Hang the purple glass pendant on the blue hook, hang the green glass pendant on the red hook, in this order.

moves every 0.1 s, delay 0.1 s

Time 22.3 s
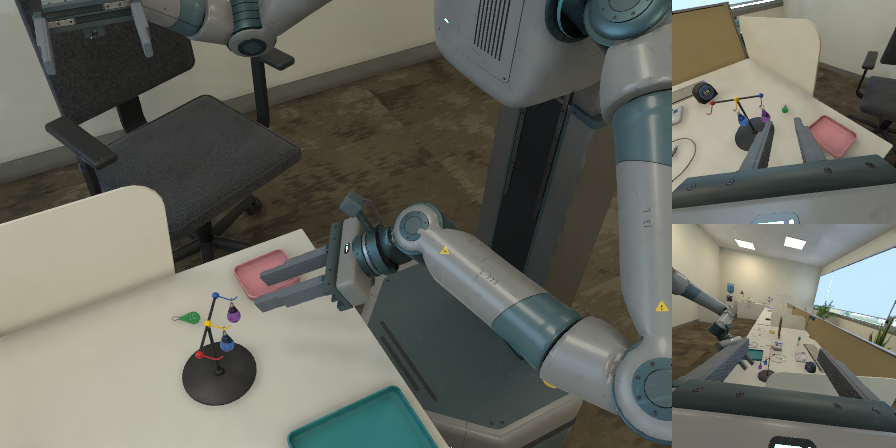C545 R413624461534507406406499465128e456662557 L469690406417555508510500599042e582646335

L476494526495503464500
L471493519495503463500
L466494511495503462500e404456529
L463497505495503461500e411461538
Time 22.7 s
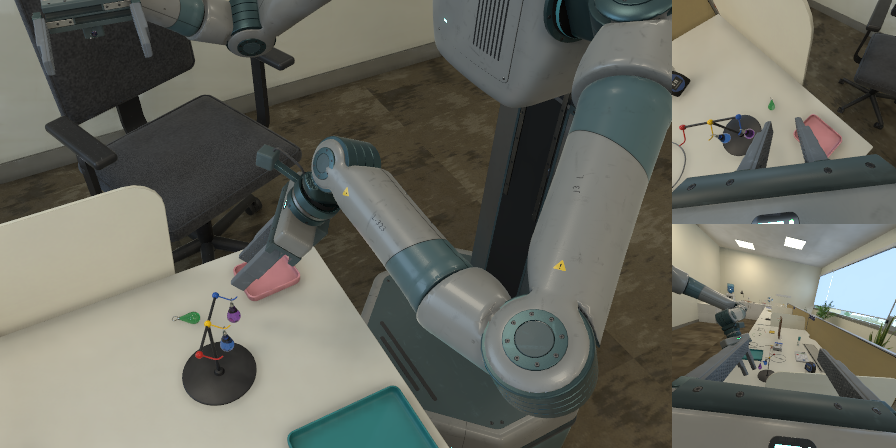C545 R413624461534507406406499465128e456662557 L462689414441581506513502599042e548636339

L463504497496503462503
L465512491497503466500
L471521486498502475500
L478528483499501485500
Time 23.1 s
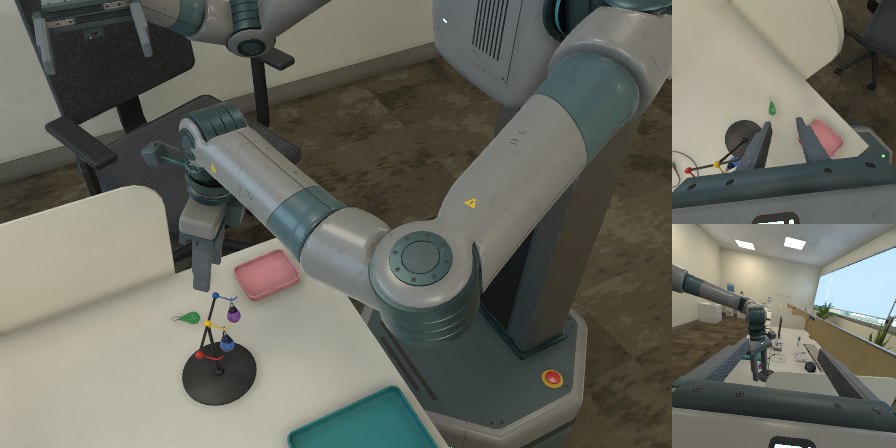C545 R413624462534507406406499465128e456662557 L447691414486599502518501598045e521624352

L486527483
L493523486
L497514491
hold
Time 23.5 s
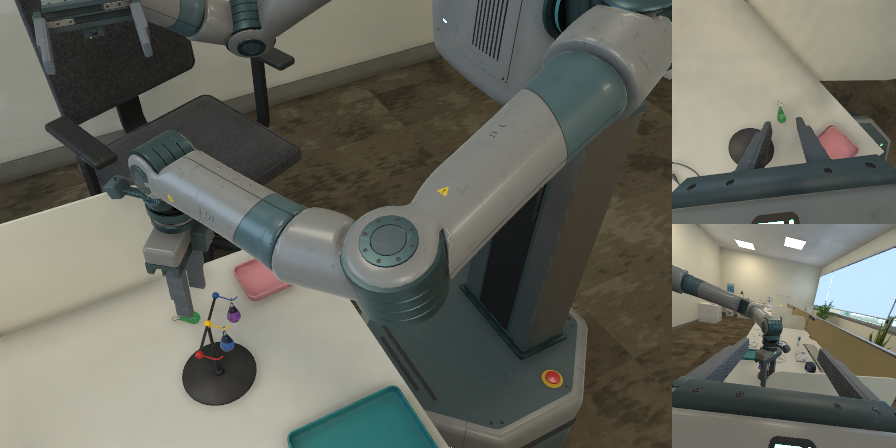C545 R413624462534507406406499465128e456662557 L442700409496600501519500598045e514625359

hold
hold
hold
L501507500500500500495
L501514500500500500490
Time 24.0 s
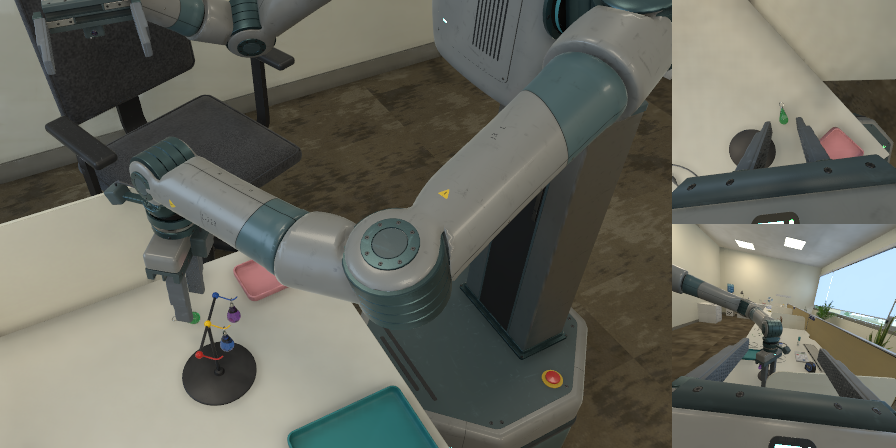C545 R413624462534507406406499465128e456662557 L441701408495600501519500598045e515626359

L500522500
L500523499
L500519499
L501514500
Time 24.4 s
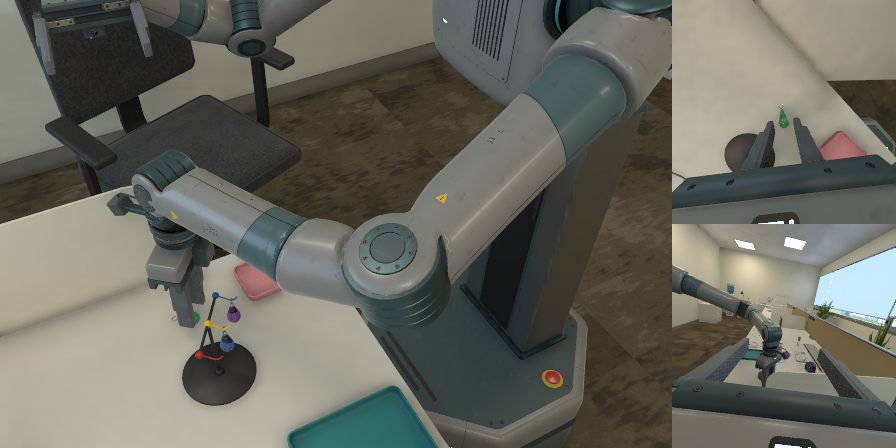C545 R413624462534507406406499465128e456662557 L441707408495600501519500598035e515629361

hold
hold
hold
L501499500500500501495
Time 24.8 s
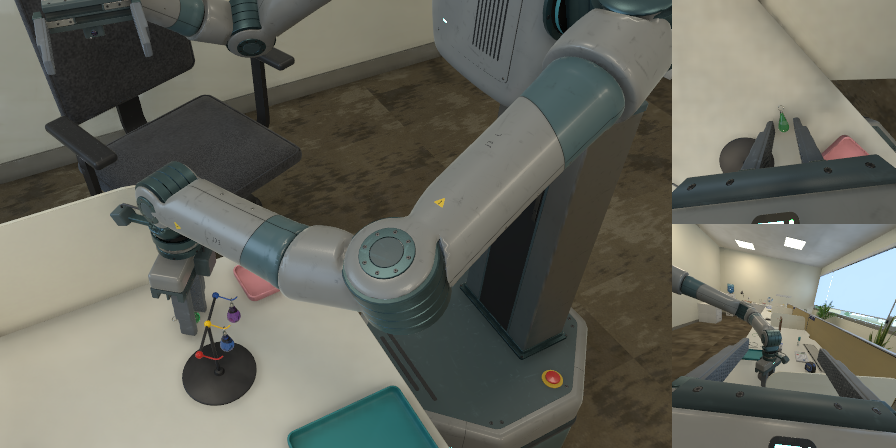C545 R413624462534507406406499465128e456662557 L441711408495600501519500598035e515631362

hold
hold
hold
L501499499500500500495
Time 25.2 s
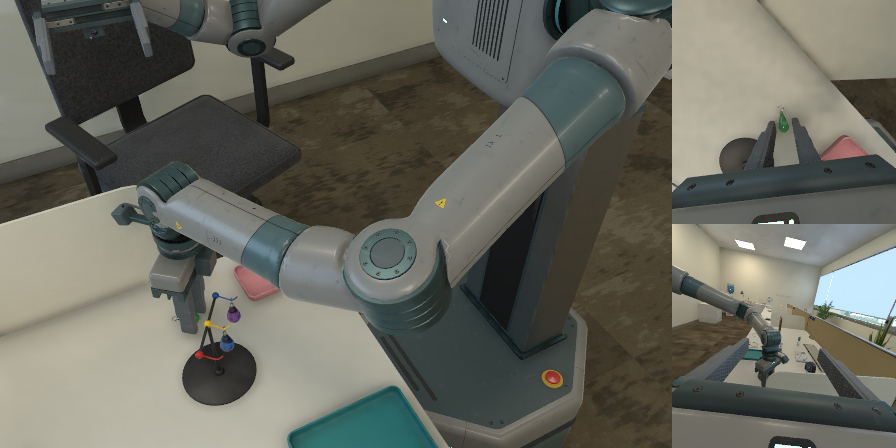C545 R413624462534507406406499465128e456662557 L441711408495600501519500598030e515631361

hold
L501500499500500500491
hold
hold
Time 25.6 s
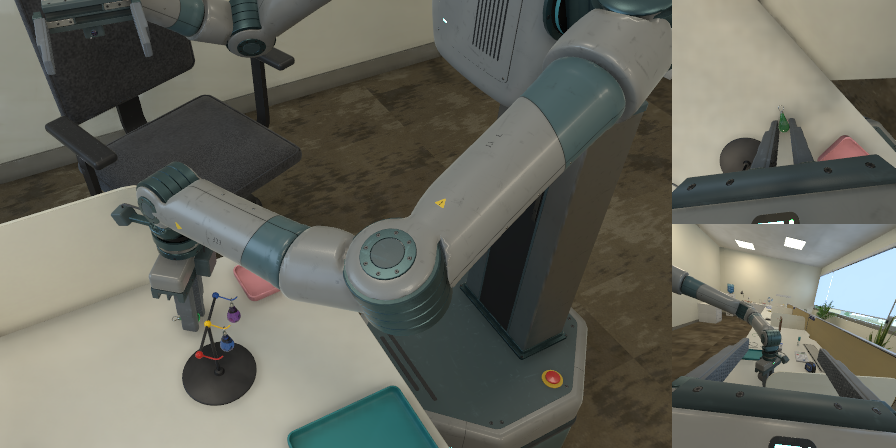C545 R413624462534507406406499465128e456662557 L441711408495600501519500598019e515631361

hold
L501492500500500500494
L501483500
L502467500
L503454499
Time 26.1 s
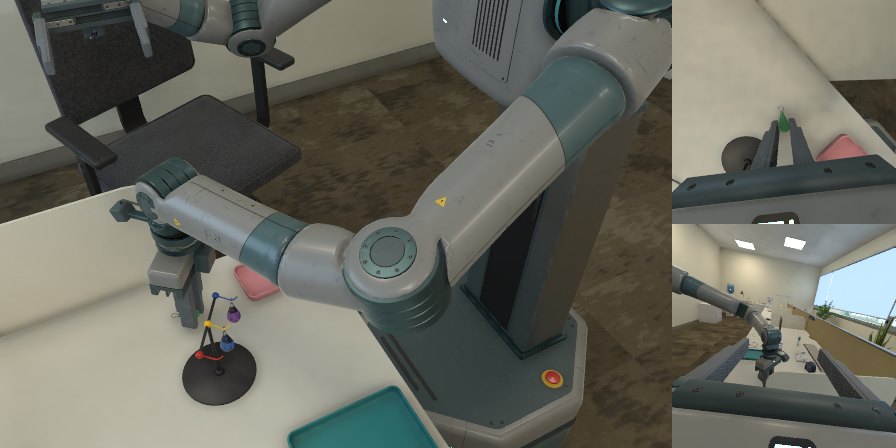C545 R413625462534507406406499465128e456662557 L441708408495600501519500598019e515630361

L506443498500500501500
L508437496501499504500
L513437493502499513500
L517440489504498524500
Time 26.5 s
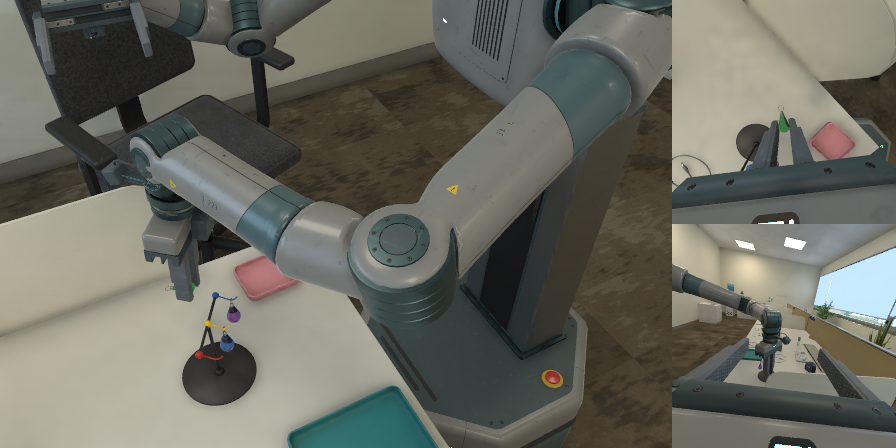C545 R413624462535507406406499465128e456662557 L442692408493600501518501598019e516622357

L523451484505498535500
L528462480506498542500
L534475476507498544500
L537484473508499545500
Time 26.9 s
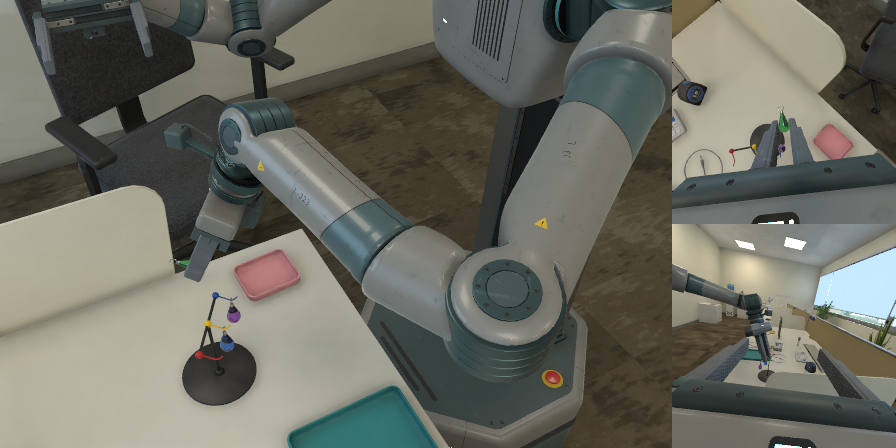C545 R413624462535507406406499465128e456662557 L450673402453588506515502599019e536620340

L535491473507499540500
L531498474505500535500
L526501476504500530500e587519497
L523504477504500527500e577519504
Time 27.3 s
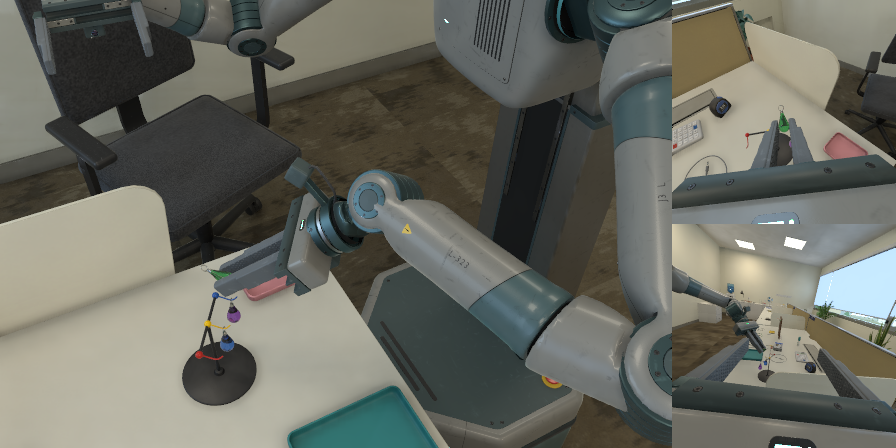C545 R413624461534507406406499465128e456662557 L460670393422561511513500599019e575630329

L520508477504500524500e566519509
L517512476504500521500e555520512
L514514475503500519500e547523515
L512518474502500516500e540528519
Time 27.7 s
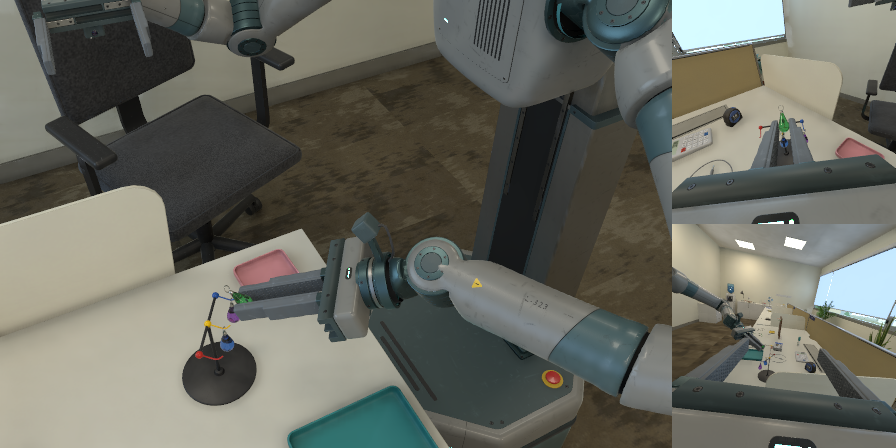C545 R413624461535507406406499465128e456662557 L467672384406533513513498599019e599636330

L507525471501500511500e532534523
L502530470501499507500e522533522
L498527474e511527518
L497520483500499501500e503519512
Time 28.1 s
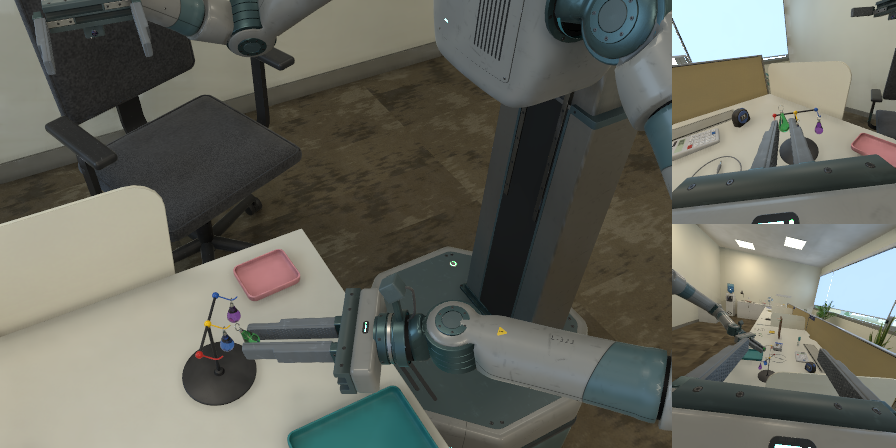C545 R413624461534507406406499465128e456662557 L468679375403521514514498599019e611646336

L497510491e499510506
Le498504501
hold
L501499501
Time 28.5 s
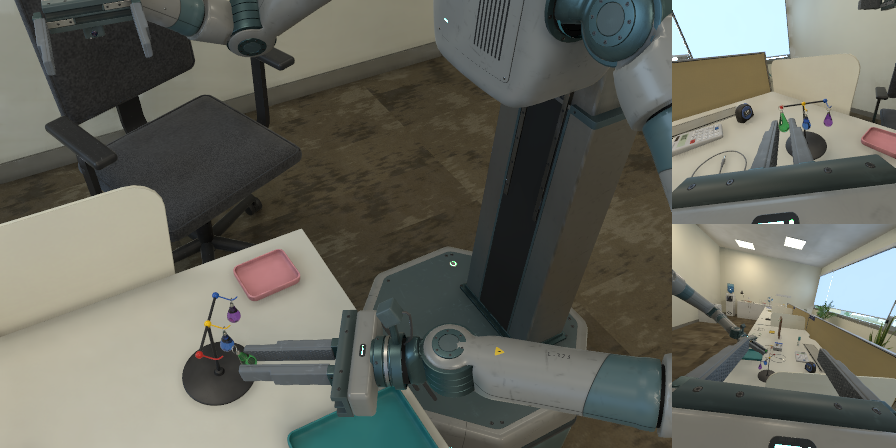C545 R413624461534507406406499465128e456662557 L467685370403520513513498599019e612651339

hold
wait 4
L497503502
L493507502499501500500
L490510503499501502500
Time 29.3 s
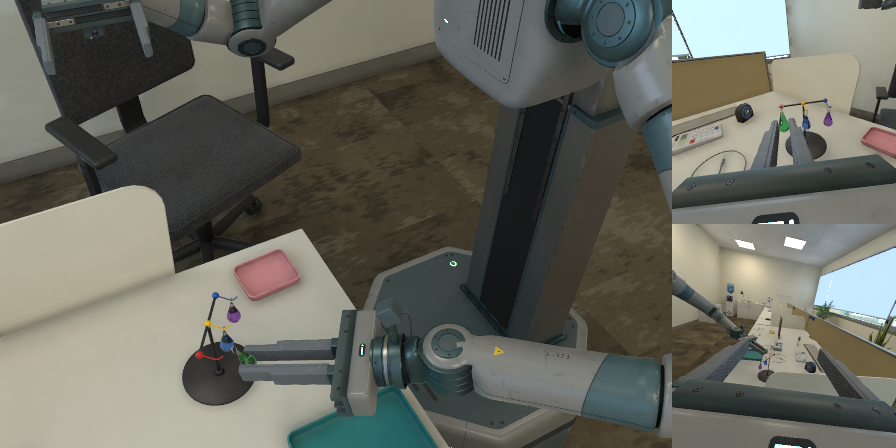C545 R413624461534507406406499465128e456662557 L467685371403520513513498599019e612651339

L490509502499501504500
L492508501499500505500
L494506501500500505500
L495505501500500505500
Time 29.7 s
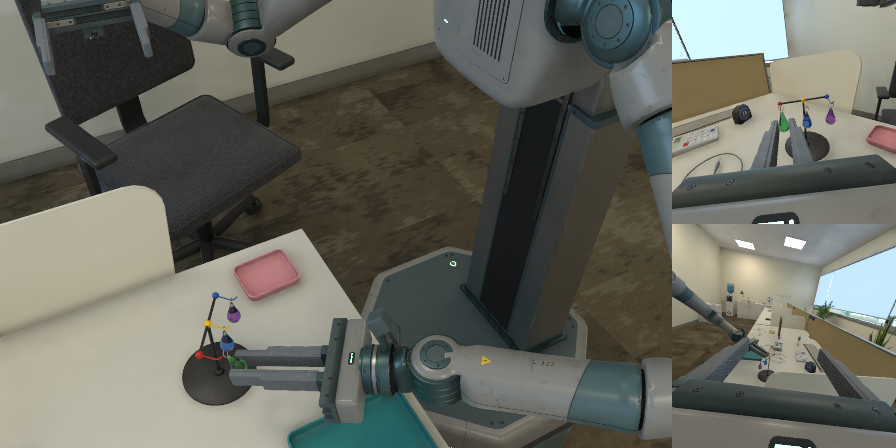C545 R413624461534507406406499465128e456662557 L463688371402516514514499599019e610658344

L495504501500500505500
L495504501500500506500
L496504500500499505500
L496505500500499504500
